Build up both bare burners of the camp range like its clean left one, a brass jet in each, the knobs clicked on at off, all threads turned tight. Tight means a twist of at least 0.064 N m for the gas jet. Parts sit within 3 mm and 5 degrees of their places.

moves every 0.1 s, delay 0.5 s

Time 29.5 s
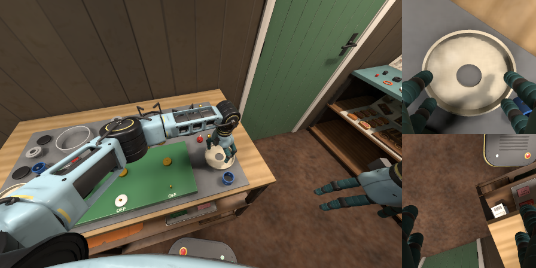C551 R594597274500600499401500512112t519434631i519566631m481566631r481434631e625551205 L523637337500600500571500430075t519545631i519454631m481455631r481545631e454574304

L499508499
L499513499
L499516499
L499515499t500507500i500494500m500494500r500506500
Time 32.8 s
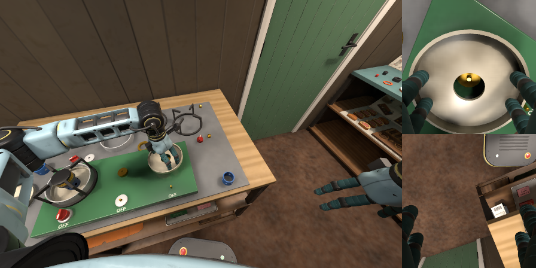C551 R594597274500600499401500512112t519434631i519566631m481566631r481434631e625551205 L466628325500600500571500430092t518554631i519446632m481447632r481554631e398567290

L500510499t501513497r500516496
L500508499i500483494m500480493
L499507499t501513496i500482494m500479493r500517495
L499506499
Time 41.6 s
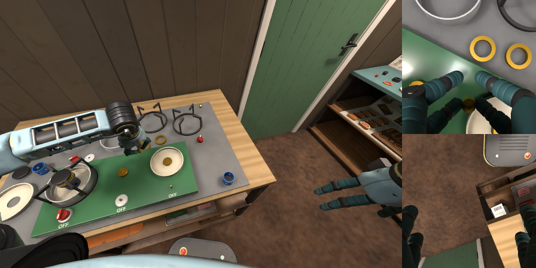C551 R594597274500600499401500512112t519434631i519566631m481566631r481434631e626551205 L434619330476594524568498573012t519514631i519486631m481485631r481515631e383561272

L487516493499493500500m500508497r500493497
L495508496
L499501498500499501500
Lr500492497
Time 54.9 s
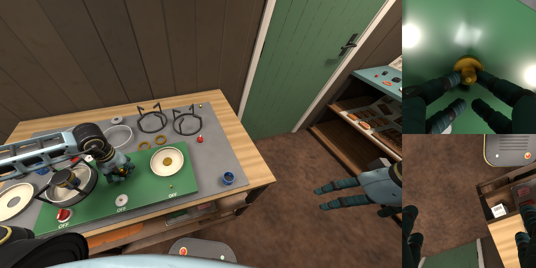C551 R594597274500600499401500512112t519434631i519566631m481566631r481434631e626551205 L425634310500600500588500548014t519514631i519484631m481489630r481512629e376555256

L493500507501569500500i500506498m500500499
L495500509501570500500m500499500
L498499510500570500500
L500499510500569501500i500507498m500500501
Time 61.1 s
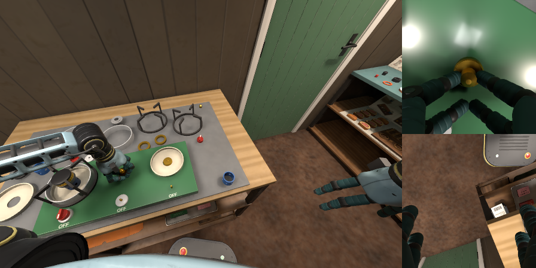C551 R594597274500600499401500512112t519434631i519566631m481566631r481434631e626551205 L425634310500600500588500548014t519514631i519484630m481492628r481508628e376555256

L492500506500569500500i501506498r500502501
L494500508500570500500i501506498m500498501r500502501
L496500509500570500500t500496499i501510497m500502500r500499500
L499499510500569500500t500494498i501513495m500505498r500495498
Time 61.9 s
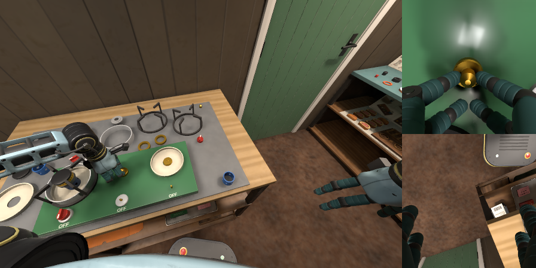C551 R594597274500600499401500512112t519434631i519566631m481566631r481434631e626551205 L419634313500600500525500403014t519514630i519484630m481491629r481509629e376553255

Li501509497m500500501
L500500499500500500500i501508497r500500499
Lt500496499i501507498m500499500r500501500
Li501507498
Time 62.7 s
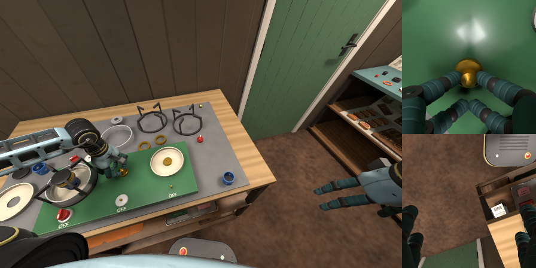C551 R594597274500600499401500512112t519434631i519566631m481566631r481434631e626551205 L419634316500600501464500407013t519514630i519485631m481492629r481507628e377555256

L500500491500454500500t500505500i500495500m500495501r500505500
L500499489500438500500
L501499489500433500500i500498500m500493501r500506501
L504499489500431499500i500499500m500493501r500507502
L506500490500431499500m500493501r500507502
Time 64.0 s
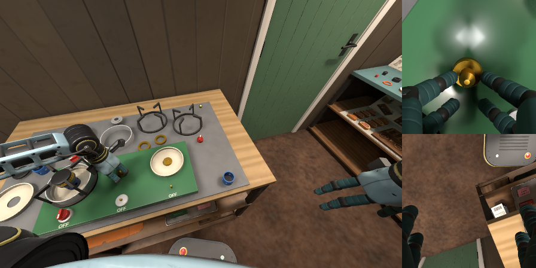C551 R594597274500600499401500512112t519434631i519566631m481566631r481434631e626551205 L422635310500600500595500469025t519520630i519479631m481480630r481520630e376553255

L506499508500431500500e503509509
L504499509500431500500
L502499510500431500500
L500500510500431500500
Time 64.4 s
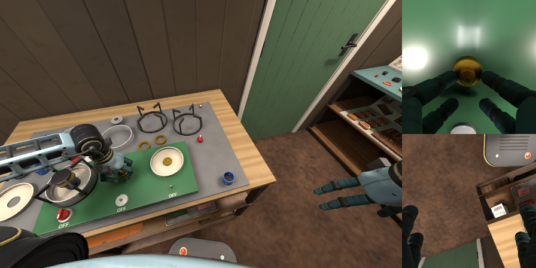C551 R594597274500600499401500512112t519434631i519566631m481566631r481434631e626551205 L426634310500600500586500552026t519521631i519479631m481479631r481521631e377556256

L497500510500431500500
L495500509500431500500
L493500507500431500500
L492499506500431500500
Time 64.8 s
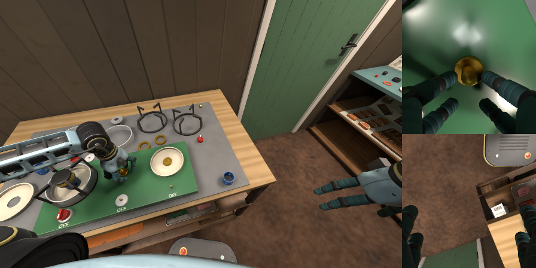C551 R594597274500600499401500512112t519434631i519566631m481566631r481434631e626551205 L428635313500600500517500598026t519521631i519479631m481479631r481521631e378559259

L490499504500431499500
L489499502500431499500
L489500500500431500500
L490500498500435500500
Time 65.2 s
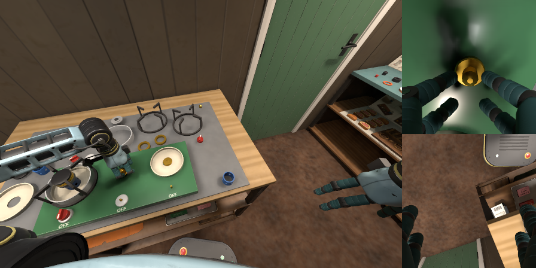C551 R594597274500600499401500512112t519434631i519566631m481566631r481434631e626551205 L427635317500600500437500578026t519521631i519479631m481479631r481521631e378561261

L493500498500455500500
L496499498500477500500
hold
hold
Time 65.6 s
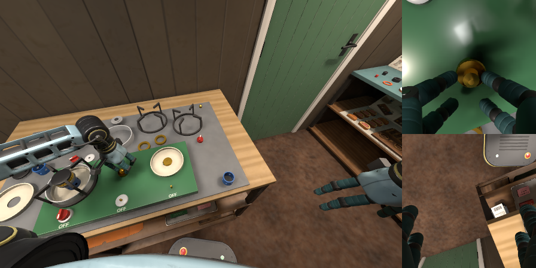C551 R594597274500600499401500512112t519434631i519566631m481566631r481434631e626551205 L423635318500600500400500504026t519521631i519479631m481479631r481521631e378560260

hold
Lt500494499i500504500m500505500r500496500
hold
L500500499t500494500
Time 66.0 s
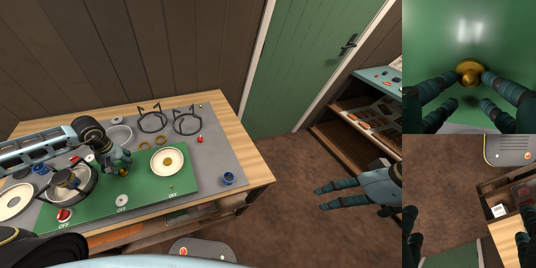C551 R594597274500600499401500512112t519434631i519566631m481566631r481434631e626551205 L421635318500600500411500454026t519521631i519479631m481479631r481521631e377559259

Lt500496500i500504500m500505500r500496500
Lt500501500i500504500m500505500r500496500
Li500504500
Li500499500m500505500r500496500
Lm500505500r500496500
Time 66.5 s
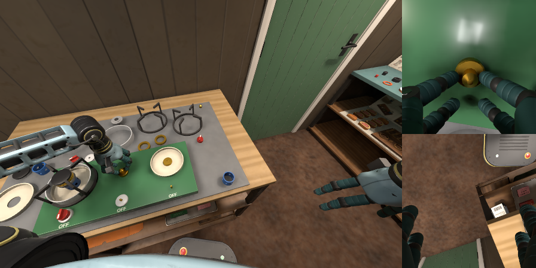C551 R594597274500600499401500512112t519434631i519566631m481566631r481434631e626551205 L421634318500600500411500454018t519517631i519482631m481483631r481518631e377559259

Lm500505500
Lm500505500r500496500
Lm500505500r500496500
hold
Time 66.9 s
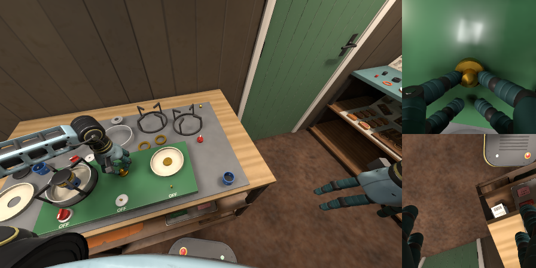C551 R594597274500600499401500512112t519434631i519566631m481566631r481434631e626551205 L421635318500600500411500454016t519518631i519485631m481488631r481514631e377559259

Lm500502500r500496500
Lr500495500
Lt500497499i500504499m500505498r500496498
Lt500492497i500511496m500512494r500490495
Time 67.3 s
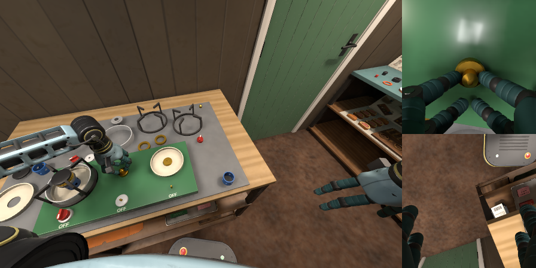C551 R594597274500600499401500512112t519434631i519566631m481566631r481434631e626551205 L421635318500600500411500454018t519518631i519483631m481494631r481509631e377559259

Lt500488496i500517493m500518490r500484491
Lm500518490
L501499499500504500500
L504499500500523500500m500517491
L508499501500545500500
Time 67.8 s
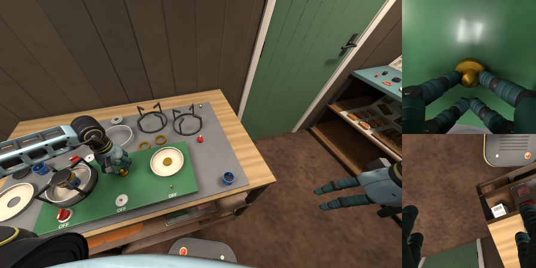C551 R594597274500600499401500512112t519434631i519566631m481566631r481434631e626551205 L421635318500600500411500454015t519516630i519485630m481495631r481507631e377559259

L510499500501561500500
L511499498501567500500
L511499496500568500500
L511499494500568500500
L509499492500568500500
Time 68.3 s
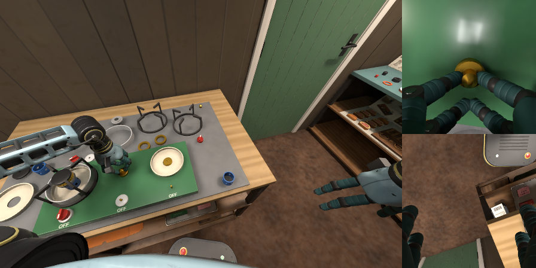C551 R594597274500600499401500512112t519434631i519566631m481566631r481434631e626551205 L422635318500600500405500469013t519515630i519486630m481496631r481507631e378560259

L508499491500568500500
L506499489500568500500
L504499489500568500500
L502499488500568500500
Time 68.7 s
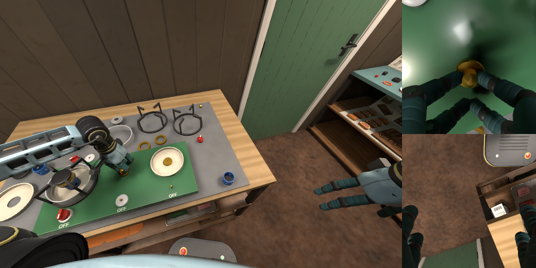C551 R594597274500600499401500512112t519434631i519566631m481566631r481434631e626551205 L425635318500600500412500548012t519515630i519487630m481496631r481507631e378562260

L500499488500568500500
L498499489500568500500
L496499489500568500500
L494499491500568500500
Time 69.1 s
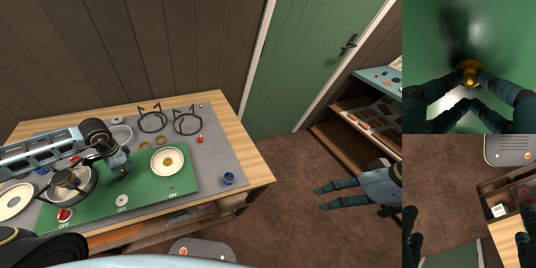C551 R594597274500600499401500512112t519434631i519566631m481566631r481434631e626551205 L428635315500600500477500597012t519515630i519487630m481496631r481507631e378561260

L493499492500568500500
L491499494500568500500
L491499496500564500500
L493499499500545500500
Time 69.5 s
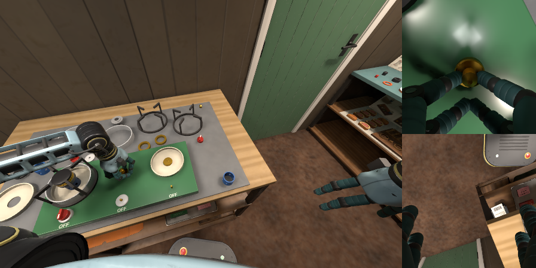C551 R594597274500600499401500512112t519434631i519566631m481566631r481434631e626551205 L427635311500600500557500582012t519515630i519486630m481496631r481507631e377557257

L497500500501523500500
hold
hold
L501499502500500500500t500494498
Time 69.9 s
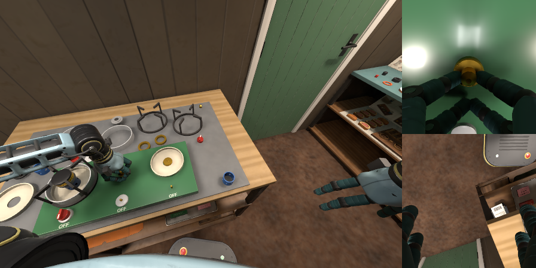C551 R594597274500600499401500512112t519434631i519566631m481566631r481434631e626551205 L424635309500600500599500513012t519514630i519485630m481496631r481507631e376553255

hold
hold
L500500500
hold
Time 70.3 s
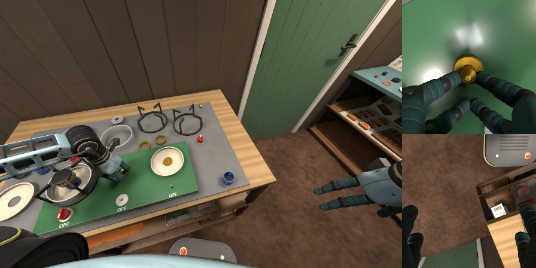C551 R594597274500600499401500512112t519434631i519566631m481566631r481434631e626551205 L422635309500600501599500483011t519513630i519485630m481496631r481507631e376552255

Li501517493
hold
L500500500
hold
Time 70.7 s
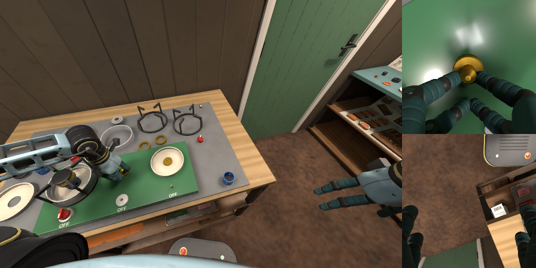C551 R594597274500600499401500512112t519434631i519566631m481566631r481434631e626551205 L422635309500600500599500483012t519513630i519485630m481496631r481507631e376552255

Li501515493
Lm500516491r500486492
Li500515494m500515491r500487492
Lt500497499i500507498m500506497r500495497
Lt500501500i500499500m500497500r500502500
Lt500502500i500498500m500494500r500504500
Lt500504500i500496500m500493500r500506500
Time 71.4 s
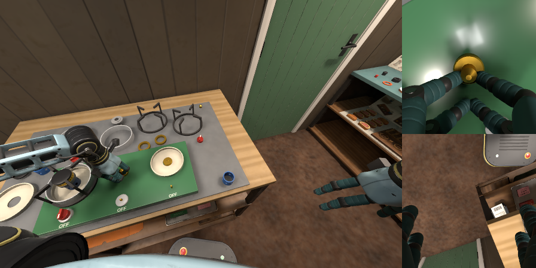C551 R594597274500600499401500512112t519434631i519566631m481566631r481434631e626551205 L422635309500600500598500483011t519514630i519486630m481496630r481508630e376552254

Lt500508500i500492500m500485500r500513500
Lt500507501i500491501m500486501
Lt500503501r500508501
Li500500501m500495500
L500498499
L501496501i500503500
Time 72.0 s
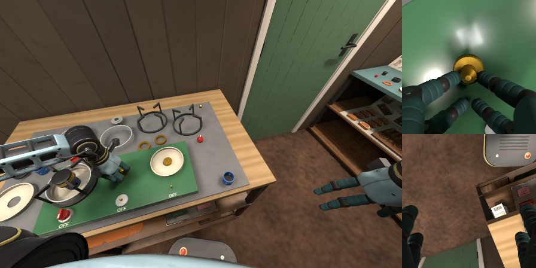C551 R594597274500600499401500512112t519434631i519566631m481566631r481434631e626551205 L422635309500600500599500483020t519518630i519482630m481488631r481514630e376552254

L501494501
L500492501m500501500r500499500
L499491500
L498491500500501500500
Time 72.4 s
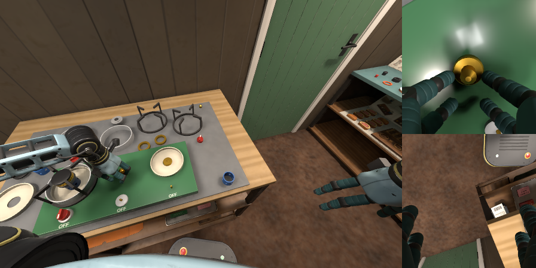C551 R594597274500600499401500512112t519434631i519566631m481566631r481434631e626551205 L422635309500600500599500483028t519521631i519477631m481478631r481522631e376552254

L497490500
L496489500
L495488500500501500500
L494487501
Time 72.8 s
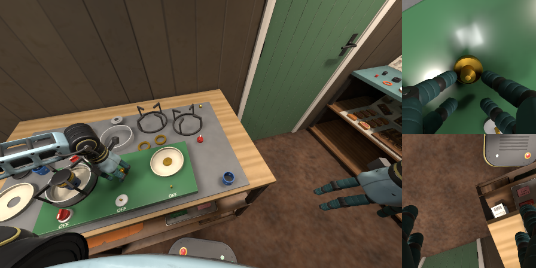C551 R594597274500600499401500512112t519434631i519566631m481566631r481434631e626551205 L422632309500600500599500483026t519521631i519479631m481479631r481521631e376551254

L493486501500502500500
L493485501t500501500i500499500m500499500r500501500
L492484501500502500500t500513500i500487500m500487500r500513500
L492484501t500525500i500476500m500475500r500525500
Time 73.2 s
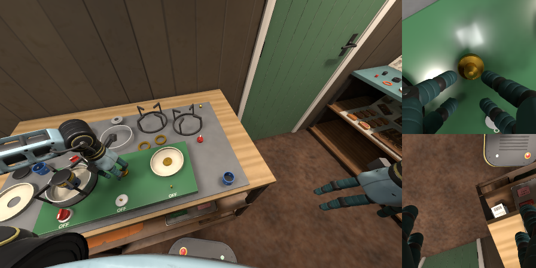C551 R594597274500600499401500512112t519434631i519566631m481566631r481434631e626551205 L421629310500600500598500482026t519521631i519479631m481479631r481521631e376549253

L491484502500502500500i500478500
L492484502
L492485501500502500500i500493499
L493486501
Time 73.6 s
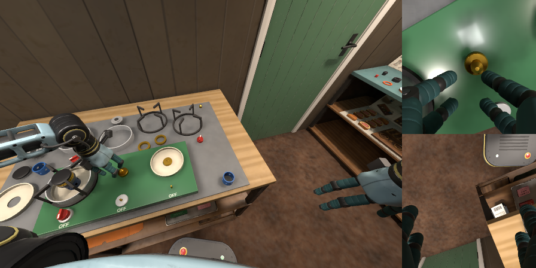C551 R594597274500600499401500512112t519434631i519566631m481566631r481434631e626551205 L419623310500600500598500480031t519524631i519476631m481477631r481523631e375546251

L493487501500502500500
L493488501
L494489501
L495490501500501500500
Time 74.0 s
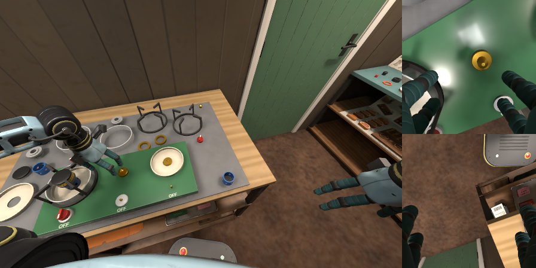C551 R594597274500600499401500512112t519434631i519566631m481566631r481434631e626551205 L416618311500600500597500478074t519546631i519455632m481455631r481545631e376543249

L495491501
L496492500500501500500
L497494500
hold
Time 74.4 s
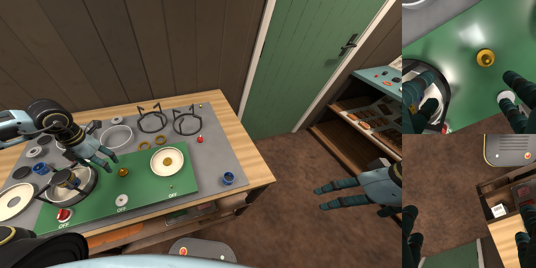C551 R594597274500600499401500512112t519434631i519566631m481566631r481434631e626551205 L413614312500600500597500476076t519546631i519454631m481454631r481546631e376541248

hold
hold
B500501500
B498506500
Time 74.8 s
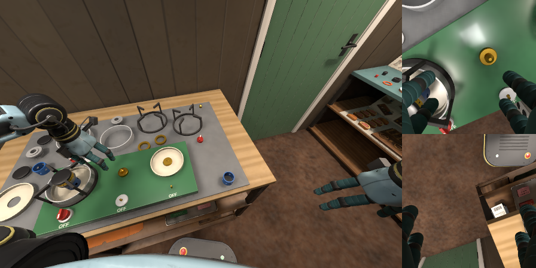C551 R594597274500600499401500512112t519434631i519566631m481566631r481434631e626551205 L412611313500600500597500475076t519546631i519454631m481454631r481546631e376540247

B494514500
B490524500
B487534500
B484543500
B481550500
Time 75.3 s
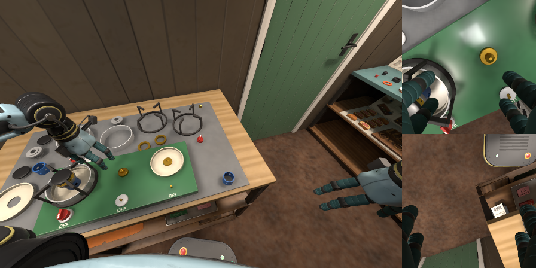C551 R594597274500600499401500512112t519434631i519566631m481566631r481434631e625551205 L412610313500600500597500475076t519546631i519454631m481454631r481546631e375540247

B479556500
B478560500
B477563500
B476564500
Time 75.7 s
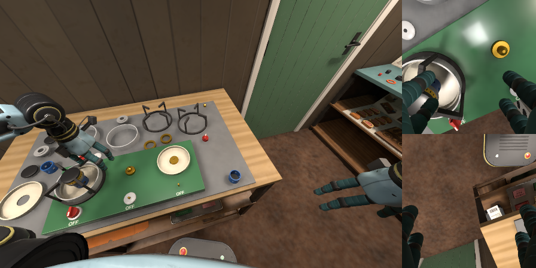C551 R593597274500600499401500512112t519434631i519566631m481566631r481434631e622551204 L411610312500600500597500475076t519546631i519454631m481454631r481546631e372539246

B476563500
B476561500
B478557500
B480552500
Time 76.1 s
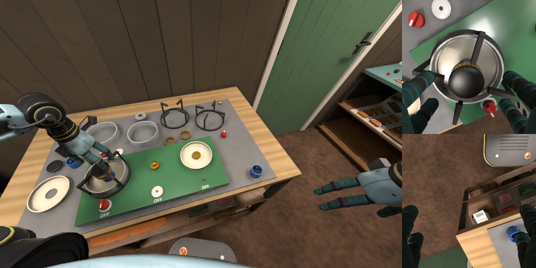C551 R594597274500600499401500512112t519434631i519566631m481566631r481434631e622551204 L412610313500600500597500475076t519546631i519454631m481454631r481546631e372539246

B483546500
B486538500
B489529500
B492520500
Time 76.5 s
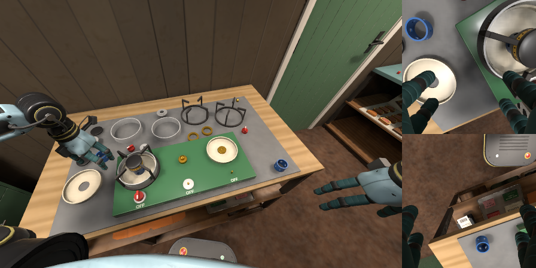C551 R594597274500600499401500512112t519434631i519566631m481566631r481434631e623551204 L412611313501600500597499475076t519546631i519454631m481454631r481546631e373540246

B496510500
hold
hold
hold
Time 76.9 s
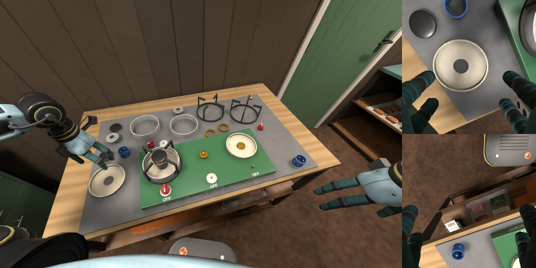C551 R595597274500600499401500512112t519434631i519566631m481566631r481434631e626551205 L412611313501600500597499475076t519546631i519454631m481454631r481546631e376540247

hold
hold
hold
hold
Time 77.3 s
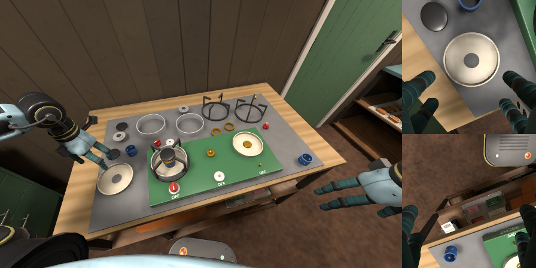C551 R595597274500600499401500512112t519434631i519566631m481566631r481434631e626551205 L412611313501600500597500475076t519546631i519454631m481454631r481546631e376540247

hold
L501507498
L501515498
L501525497
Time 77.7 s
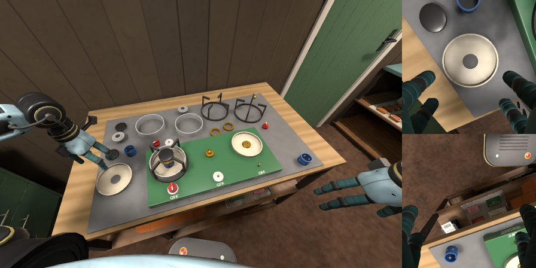C551 R594597274500600499401500512112t519434631i519566631m481566631r481434631e626551205 L412611313500600500597500475076t519546631i519454631m481454631r481546631e376540247

L501532497
L502537496
L502540496
L501541497500501501500
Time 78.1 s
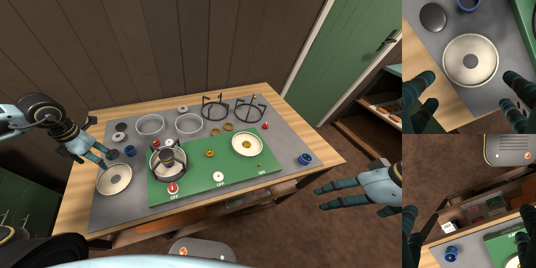C551 R594597274500600499401500512112t519434631i519566631m481566631r481434631e626551205 L412612312500600500597500475076t519546631i519454631m481454631r481546631e376540247

L501541497
L501539498
L501535498501500500500
L500528498
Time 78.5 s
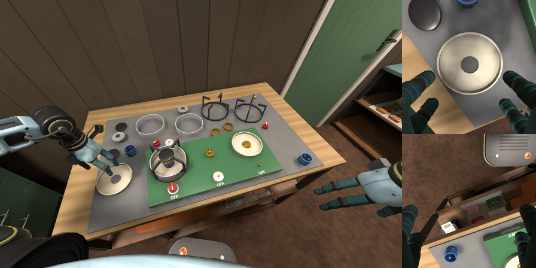C551 R594597274500600499401500512112t519434631i519566631m481566631r481434631e626551205 L412624312500600500597500475076t519546631i519454631m481454631r481546631e376544250

L500520498t500506500i500494500m500494500r500506500
L500511499t500510500i500490500m500489500r500511500
hold
L500501499m500494500
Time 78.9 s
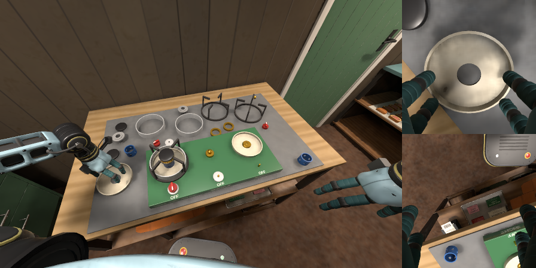C551 R594597274500600499401500512112t519434631i519566631m481566631r481434631e626551205 L413638311500600499597500474076t519546631i519454631m481454631r481546631e376551254

Lt499503500
Lt499504499i500496499m500496499
L500498499r500503499
L501489499t500504499i500495499m500495499r500504499
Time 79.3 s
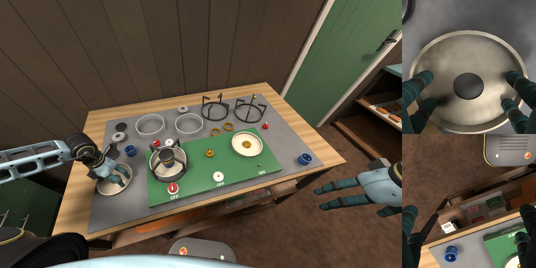C551 R594597274500600499401500512112t519434631i519566631m481566631r481434631e626551205 L413645311500600500597500474089t519553631i519448631m481448631r481552631e376554255

L502477500t500505499i500494499
L505462501500501500500m500494499r500505499
L510452502500502500500t500506499i500493499m500493499
L518447504500504500500i500492499
L527447506500506500500t501506498m500492498r500506498
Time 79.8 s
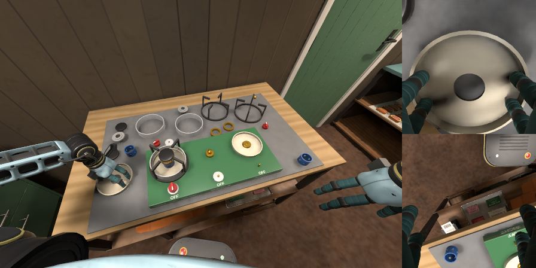C551 R594597274500600499401500512112t519434631i519566631m481566631r481434631e626551205 L413645311500600500597500474091t518554631i519447631m481447632r481554632e376554254

L537451508500509500500t501507498i500491498
L544457511500510500500i500490497m500491497r500507498
L551466512499512500500
L555473514499513500500t501508498i500489497m500490497e523549549
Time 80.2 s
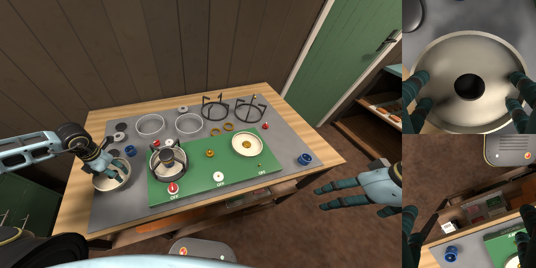C551 R594597274500600499401500512112t519434631i519566631m481566631r481434631e626551205 L416629312500600500596500472091t518554632i519447632m481447632r481554632e376548253

L559479514500513500500m500489497r500508498e532546554
L560484515500513500500t501509498i500488497e538534555
L562489514500514499500m500488497r500509498e540519553
L562492514500514499500i500487496e541503551
